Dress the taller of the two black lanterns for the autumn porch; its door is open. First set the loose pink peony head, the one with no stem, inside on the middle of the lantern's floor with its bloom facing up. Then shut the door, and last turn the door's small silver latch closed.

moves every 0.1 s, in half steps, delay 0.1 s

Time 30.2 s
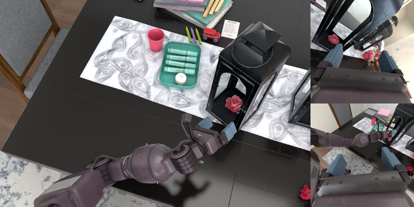C561 R518704272471537588591482537094e577740179 L552754375569512571562439451094e449799346

done
